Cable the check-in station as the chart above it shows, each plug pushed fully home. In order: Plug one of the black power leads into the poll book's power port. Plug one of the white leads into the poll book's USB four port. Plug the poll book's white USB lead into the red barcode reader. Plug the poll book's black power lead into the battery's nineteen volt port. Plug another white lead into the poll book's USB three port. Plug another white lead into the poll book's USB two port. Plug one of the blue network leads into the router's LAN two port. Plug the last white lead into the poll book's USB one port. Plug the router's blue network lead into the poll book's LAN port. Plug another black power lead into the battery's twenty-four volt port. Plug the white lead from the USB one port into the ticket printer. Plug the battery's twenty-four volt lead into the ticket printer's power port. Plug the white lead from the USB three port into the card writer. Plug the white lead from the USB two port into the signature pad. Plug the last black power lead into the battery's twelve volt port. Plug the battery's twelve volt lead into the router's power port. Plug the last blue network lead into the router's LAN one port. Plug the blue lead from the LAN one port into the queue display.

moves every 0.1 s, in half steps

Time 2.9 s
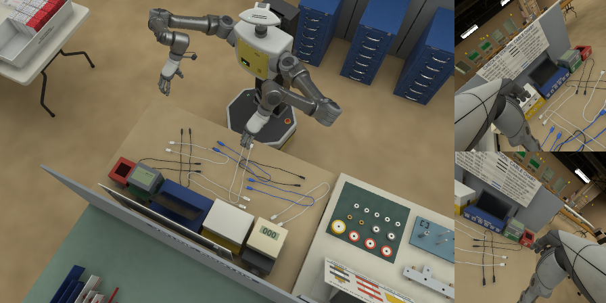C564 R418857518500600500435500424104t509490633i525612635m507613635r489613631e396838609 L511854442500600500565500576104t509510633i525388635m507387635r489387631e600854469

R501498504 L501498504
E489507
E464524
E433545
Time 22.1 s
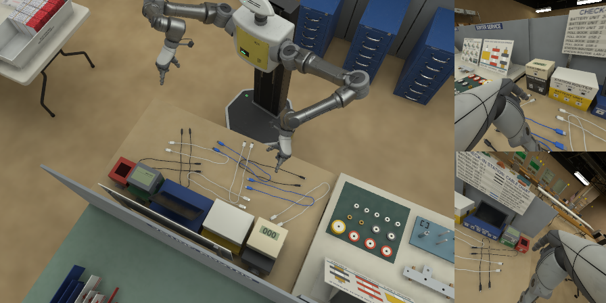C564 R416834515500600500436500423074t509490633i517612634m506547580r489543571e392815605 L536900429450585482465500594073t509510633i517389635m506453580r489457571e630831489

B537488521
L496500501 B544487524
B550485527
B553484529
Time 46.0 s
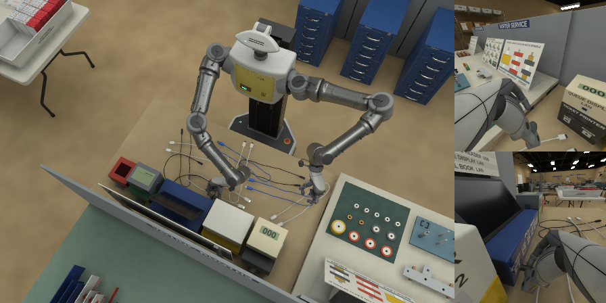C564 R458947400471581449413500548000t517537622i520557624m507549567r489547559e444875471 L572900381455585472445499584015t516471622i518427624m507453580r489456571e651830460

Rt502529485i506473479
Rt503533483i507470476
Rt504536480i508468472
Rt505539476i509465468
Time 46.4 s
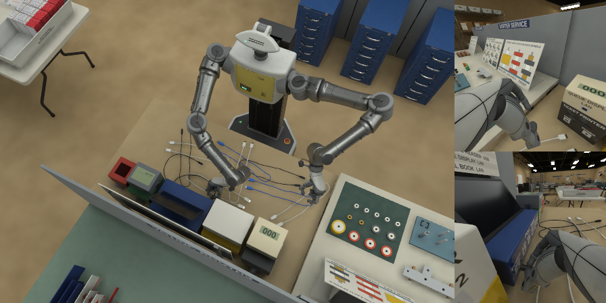C564 R458947399471581449412500548000t517537623i520557624m507549567r489546560e444875471 L572900381455585472445499584015t516471622i518427624m507453580r489456571e651830460

Rt505539476
R497496499t504538477
R496496497t504538476
R495498494t504538476i509464467
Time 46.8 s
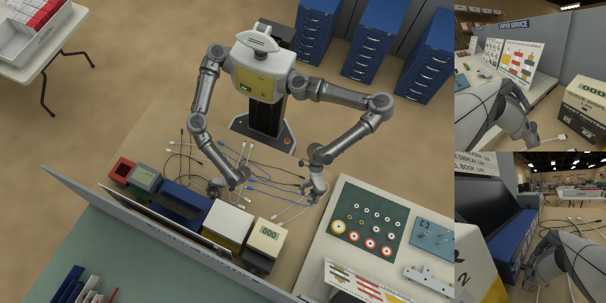C564 R458947399472581449412500548000t518538623i519559624m507549567r489546560e444875471 L572900381455585472445499584015t516471622i518427624m507453580r489456571e651830460

R491498491t504537477
R489498488t504537477
R486498482t504536477
R485498480t504536477
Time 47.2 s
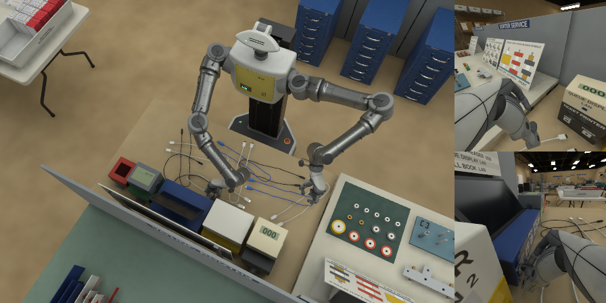C564 R458947397472581449412500548000t518539622i519560624m507549567r489546560e446875471 L572900381455585471445499584015t516471622i518427624m507453580r489456571e651830460

R486498487t505537477i509463468
R487498489t505536477
Rt505536477
Rt505536477
R489498492t503529485i507470479
R495498498t501510496i502488495
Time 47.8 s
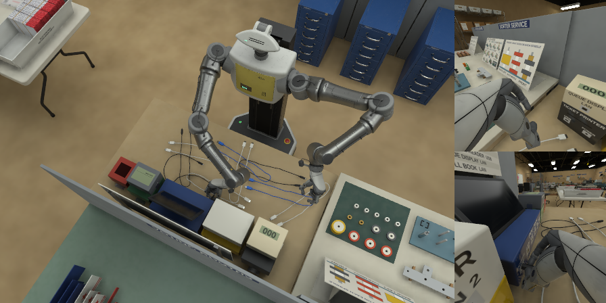C564 R457947397472581449412500548000t518539622i519560623m507549567r489546560e446875471 L572900381455585472445499584015t516471622i518427624m507453580r489456571e651830460

R501498506t500499500i500501500
R502500508
Rt500499500i500502500
hold
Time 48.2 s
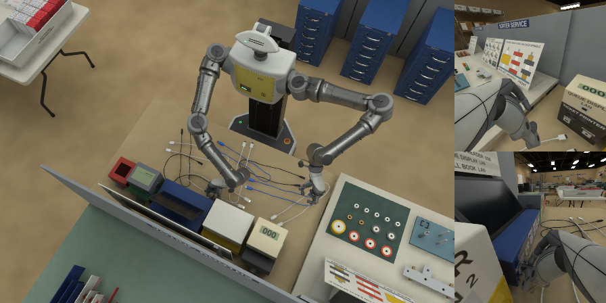C564 R458947397471581449413500548001t518538622i519561624m507549567r489546560e445874471 L572900380455585472445499584015t516471622i518427624m507453580r489456571e651830460

R503494505t500497500i500503500
R509472518t499493500i499508500m500499504r500499503
R514450531t499492500i499510500m500499506r500498506e484458499
R516446539500492500500t499495500i499507500m500500506r500497507e479444498
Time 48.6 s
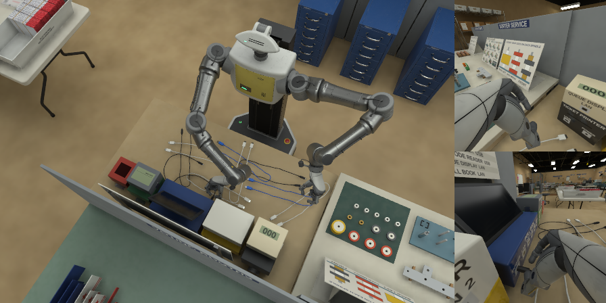C564 R460942401472581448412500548010t517532622i518569624m507548571r489545564e443870471 L572900380455585472445499584015t516471622i518427624m507453580r489456571e651830460

R517454543500484500500t500499500i500502500m500500507r500499506e476446501
R523462540498470501500m500500506r500500505e475438504
R525470532498456501500i500499500m500499505r500500503e473438505
R535480520500448500500
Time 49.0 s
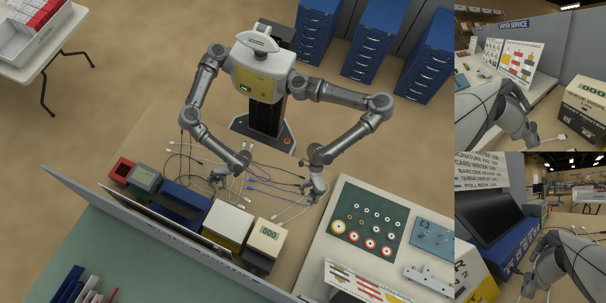C564 R465934408483580442404500528013t516530622i518571624m507547579r489544571e437857472 L572900381455585472446499584015t516471622i518427624m507453580r489456571e651830460

R543484505500444500500m500500501
R547488491497442499500
R546492485497442499500
R545498479497442499500
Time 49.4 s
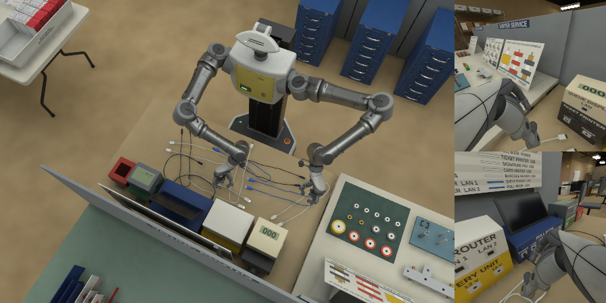C564 R476932406508579439401500486012t516530622i518571624m507547580r489543571e433850474 L572900381455585472445499584015t516471622i518427624m507453580r489456571e651830460

R545504479497442499500
R544510480496442497500
R543516483496440497500
R540524486498440496500
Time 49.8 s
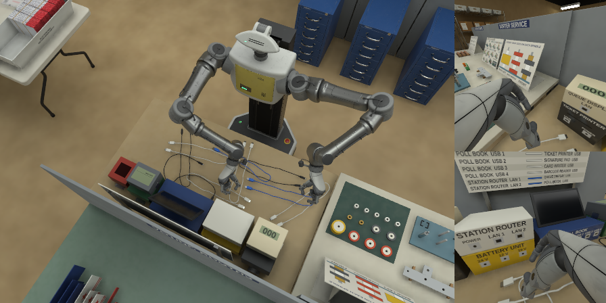C564 R487935402534578447416500446012t516530622i518571624m507547580r489543571e428849476 L572900381455585472445499584015t516471622i518427624m507453580r489456571e651830460

R536530491498444496500
R529532494498450496500e474530511
R523530497498456496500
R523534502498472496500
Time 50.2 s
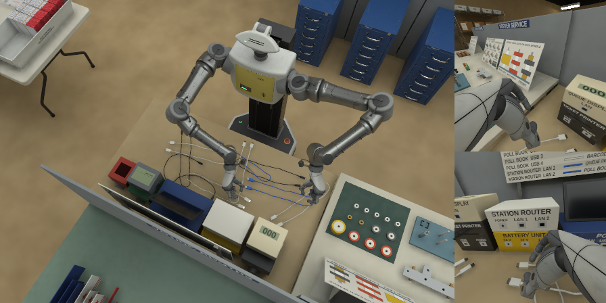C564 R495942401552577463442500419012t516530622i518571624m507547580r489543571e424853478 L572900381455585472445499584015t516471622i518427624m507453580r489456571e651830460

R522536504499486498500
R515524503
R504506500497500499500
R499498503
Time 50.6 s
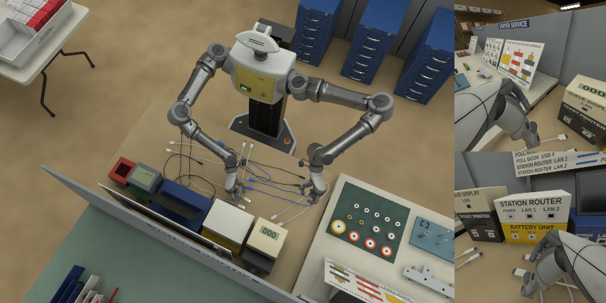C564 R498947401554577466447500415012t516530622i518571624m507547580r489543571e425858477 L572900381455585472445499584015t516471622i518427624m507453580r489456571e651830460

hold
R501500502
R516516492500502500500
R528532485500504500500
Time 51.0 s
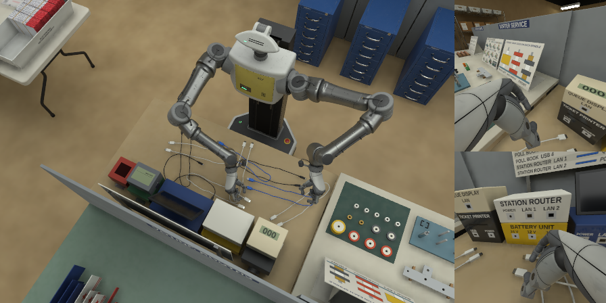C564 R500948400554576466447500415012t516530622i518571624m507547580r489543571e426860476 L572900381456585472445500584015t516471622i518427624m507453580r489456571e651830460

R523534488
R511526495
R503514501
hold
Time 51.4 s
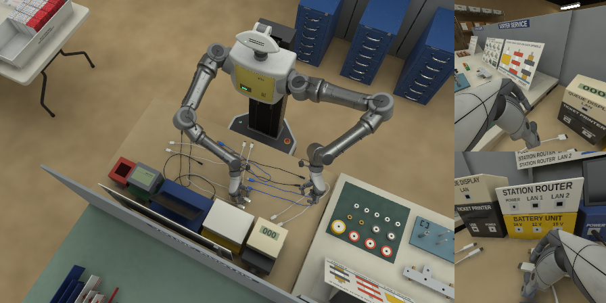C564 R503954398554577465446500416012t516530622i518571624m507547580r489543571e430866475 L572900381455585472445499584015t516471622i518427624m507453580r489456571e651830460

hold
hold
R499500503t500502500i500498500
R499502503t501505500i500495500
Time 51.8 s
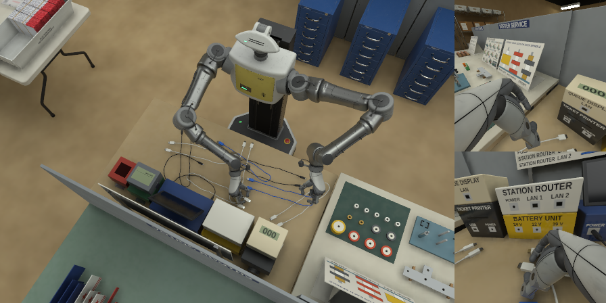C564 R503954398554577465445500416012t516531622i518571624m507547580r489543571e430866475 L572900381455585472445499584015t516471622i518427624m507453580r489456571e651830460

R499502503
Rt501505500i501495500
Rt501505500i501495500
Rt500501500i500499500
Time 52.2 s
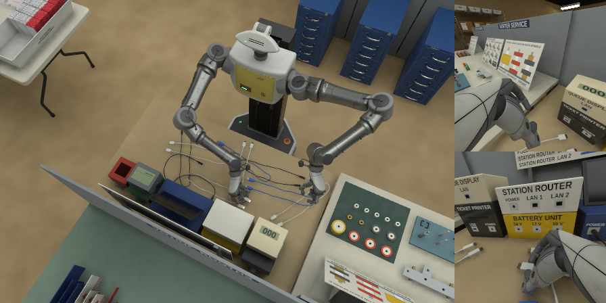C564 R503955398554576465445500416004t517536622i519566624m507547580r489543571e430866475 L572900381455585472445499584015t516471622i518427624m507453580r489456571e651830460

Rt501506498i501494497m500500499r500500499
Rt501511497i502489495m500500496r500500497
Rt501514496i502486494r500500497
R499496503t502518493i503483491m500500497r500500497
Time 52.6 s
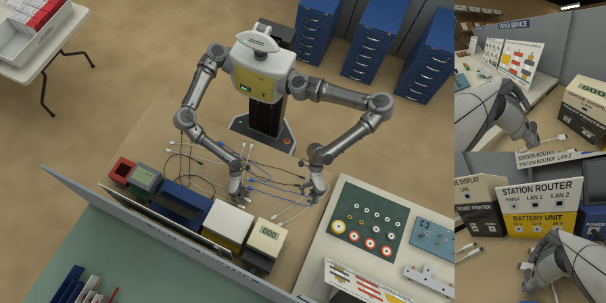C564 R503955398554577465445500416003t517537622i519565624m507547577r489543568e430866475 L572900381455585472445499584015t516471622i518427624m507453580r489456571e651830460

R499478503t504530486i506472482m500500497r500500497
R497454504500504500500t504533482i506469478m500500497r500500497
R492430506500516500500t503528487i505473483m500500497r500501497e501450497
R481418516500528500500t502523490i504478487m500500497r500501497e499444498
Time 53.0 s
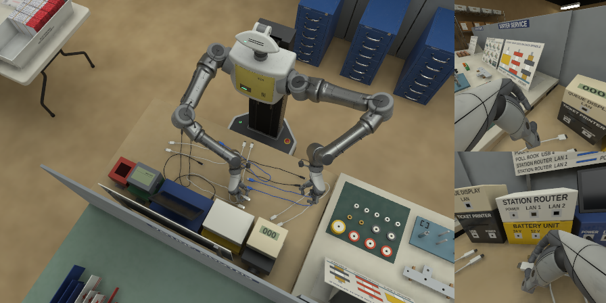C564 R502946398552576462441500419002t518538622i519564623m507547573r489544565e429860475 L572900381455585472445499584015t516471622i518427624m507453580r489456571e651830460

R453418531500538500500t503524489i505476486m500500497r500501497e482444509
R424430546500544500500t503528486i505473483m500500497r500501497e468456516
R400456556500548500500t504532484i507470480m500501497e456470525
R390484561500550500500t505535480i508468476r500501499
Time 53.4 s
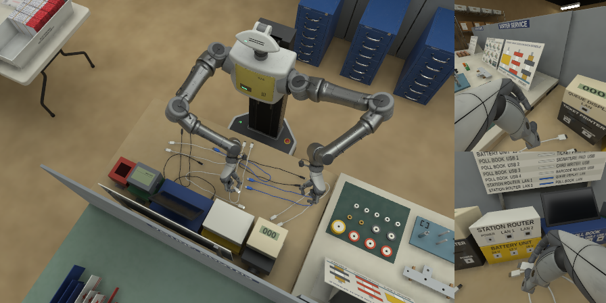C564 R487932406538576448419500441002t518537622i519564623m507548569r489545561e422849479 L572900381455585472446499584015t516471622i518427624m507453580r489456571e651830460

R385498561501550502500t505538477i508465472r500501499
R387498560501550502500t505538478
R388500562500550500500t505538478
R386502563500550500500t505537478
